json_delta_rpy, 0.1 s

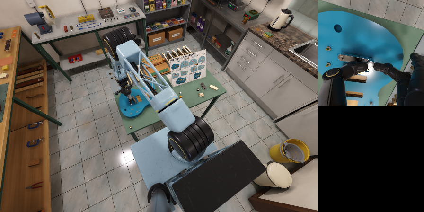R 750 113 76, 3 1 -100, 99 12 3, 13, tips 0 -20 158, 30 110 167, 0 16 160, -30 111 168. Camera -2 172 1117, 43 -23 -87, -48 -88 0

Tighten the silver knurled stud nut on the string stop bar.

{"arm": {"position": {"x": 0.5, "y": 0.2, "z": 0.1}, "rotation": {"roll": -0.1, "pitch": 0.0, "yaw": -12.4}, "grip": 0.00}}
